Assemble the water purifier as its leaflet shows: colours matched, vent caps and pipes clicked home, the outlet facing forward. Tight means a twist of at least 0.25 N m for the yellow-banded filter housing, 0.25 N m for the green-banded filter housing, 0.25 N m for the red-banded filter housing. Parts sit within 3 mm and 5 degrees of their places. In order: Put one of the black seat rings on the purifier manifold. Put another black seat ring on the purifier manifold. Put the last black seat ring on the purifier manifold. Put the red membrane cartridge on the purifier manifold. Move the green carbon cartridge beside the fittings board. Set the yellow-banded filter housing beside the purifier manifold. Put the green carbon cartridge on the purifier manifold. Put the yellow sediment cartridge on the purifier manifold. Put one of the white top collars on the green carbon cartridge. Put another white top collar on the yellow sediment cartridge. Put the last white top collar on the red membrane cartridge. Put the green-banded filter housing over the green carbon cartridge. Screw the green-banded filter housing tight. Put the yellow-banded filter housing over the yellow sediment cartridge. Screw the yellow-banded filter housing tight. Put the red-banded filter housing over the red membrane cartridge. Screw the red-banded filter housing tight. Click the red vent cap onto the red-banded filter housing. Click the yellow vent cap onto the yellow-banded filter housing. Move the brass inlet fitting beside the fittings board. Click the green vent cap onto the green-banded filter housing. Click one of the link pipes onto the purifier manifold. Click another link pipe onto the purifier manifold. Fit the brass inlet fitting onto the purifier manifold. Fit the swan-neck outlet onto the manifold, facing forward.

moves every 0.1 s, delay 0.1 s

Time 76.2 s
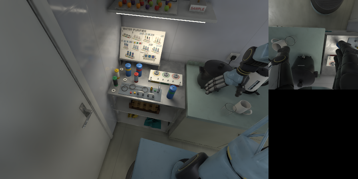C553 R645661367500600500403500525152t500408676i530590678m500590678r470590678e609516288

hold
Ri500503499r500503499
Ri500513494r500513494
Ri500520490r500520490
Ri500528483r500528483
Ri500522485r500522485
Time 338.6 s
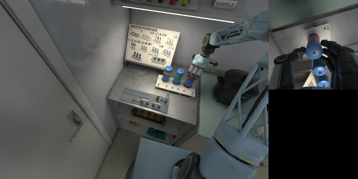C553 R618673418500600500434499425051t500465675i530530677m500540678r470531677e607537324

R498499500500548499500t500529489i500488497m500474494r500488497
R497499500500548499500t500529490i500488497m500473494
R497499501500548499500r500491498
R497499502500548499500i500490498
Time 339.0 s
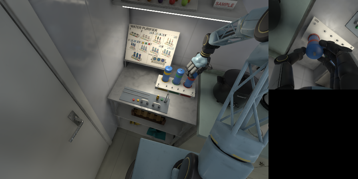C553 R618673418500600499401500488050t500466675i530526676m500540678r470525676e599535327

R497499503501548499500r500493499
R497499504501548499500t500529490i500491498m500476495r500494499e476498508
R498499504500548499500e476500509
R498499505500548499500t500528491i500493498m500477495r500496499e478501509
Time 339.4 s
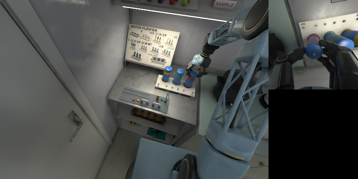C553 R618673418500600500419500558050t500465675i530525676m500539678r470524676e591534330

R499499505500548499500t500527491i500494498m500478495e478502509
R499500506500548499500t500526491m500479495r500497499e479502509
R500500506500548499500t500526492i500495499m500480496r500498500e479503509
R500499506501547499500i500496499m500481496e479503509
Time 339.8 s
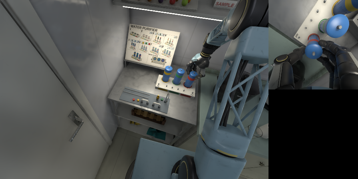C553 R618673417500600499479501598051t500464676i530524676m500537678r470523676e582534333

R501499506501547499500t500527491e479504508
R501500505500548499500i500495498m500483496r500497498
R502500505500548499500t500527492i500496499m500484497
R502500505501548499500
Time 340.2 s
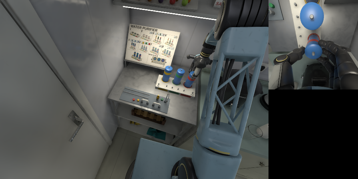C553 R618673417500600499549501587051t500463676i530524676m500537678r470523676e573536337

R502500505501548499500
R503500505500548499500
R503500504500548499500
R503500504501548499500
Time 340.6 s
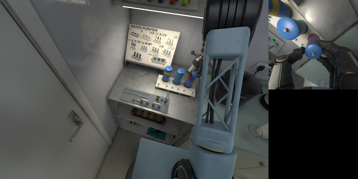C553 R618673417499600499595501532051t500463676i530524676m500537678r470523675e565538340

R504500503501547499500e479510510
R504500503500547499500
R504500503500546499500
R504500502500546499500
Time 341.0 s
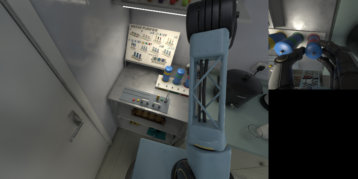C553 R617674418500600500592500461051t500464676i530524676m500538679r470524676e556541343

R504500501500546499500t500524493m500482496r500497500
R504500501500546499500t500523493
R504500500500544500500t500522493m500482496
R503500500500537500500t500521493
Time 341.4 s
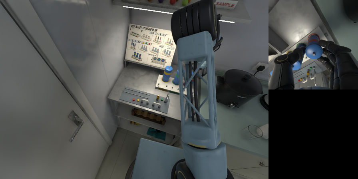C553 R617674418500600500546500411051t500465676i530525677m500539679r470525676e548546346

R503500500499530500500i500496498e486512507
R502500499499527500500t500520494m500482496
R502500499500526499500
R502499499500521499500
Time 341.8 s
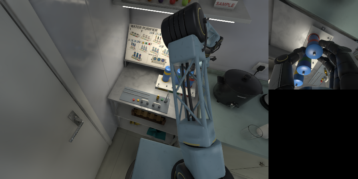C553 R617674418500600500501500400051t500465676i530525676m500539679r470525677e542551349

R502499499500514500500t500521494i500494499m500481496
R501500499500507500500
hold
hold
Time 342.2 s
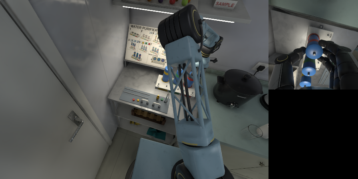C553 R617674418500600500484500401051t500465676i530525677m500539679r470525677e540553350

Rt500514496i500497499m500487498r500497499
Rt500503500i500499500m500497500r500499500
Rt500499500i500501500m500501500r500501500
hold
R501500499t500500499i500501500m500501500r500501500
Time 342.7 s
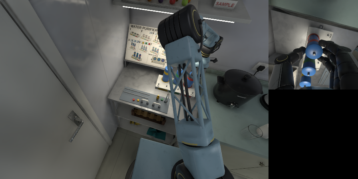C553 R618674418500600500484500401054t500463676i530525677m500541679r470526677e540553350

Rt500500499i500502500m500501500r500502500
Rt500497500i500505500m500504500r500504500
Rt500493500i500511501m500506500r500513501
Rt500488500i500516501m500509499r500517501
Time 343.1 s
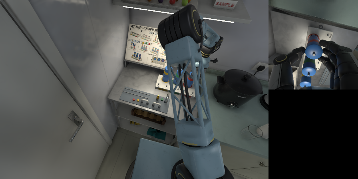C553 R618674418500600500483500401058t500461676i530529677m500543679r470529677e539553350

Rt500491500i500514501m500506499
Rt500495500m500503499
Rt500499500m500499500
R500498500i500502500m500498500
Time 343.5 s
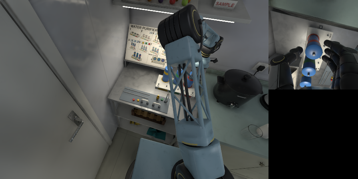C553 R618674418500600500483500401074t500452676i530543678m500549678r470544678e539553350

R500493500m500497500
R500488500m500497500
R500487500m500497500
R500490500
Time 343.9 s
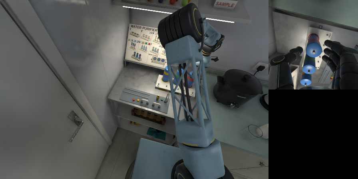C553 R618670418500600500483500401071t500453676i530545678m500547678r470545678e539551349

R500495500
hold
hold
Rt500499500i500502500m500501500r500502501
Rt500491503i500513501m500509502r500516502
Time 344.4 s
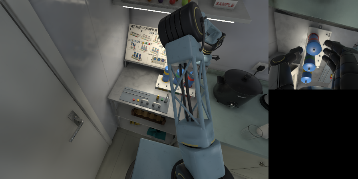C553 R618668418500600500483500401070t500453676i530545678m500545678r470545678e539550348

Rt500475504i500545499m500524503r500535501
Rt500466502i500562490m500536501r500566485
Rt500464498i500561479m500533498r500557483
Ri500533484m500523497r500535485
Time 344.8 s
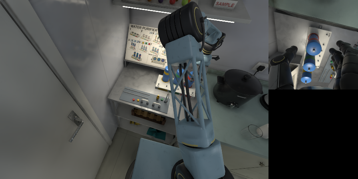C553 R618668418500600500483500401124t500427680i530596675m500574681r470594675e539550348

Rt500487497i500516489r500516490
Rt500494498i500508494r500511491
Ri500507494
R498499498t500500499i500505496m500498499
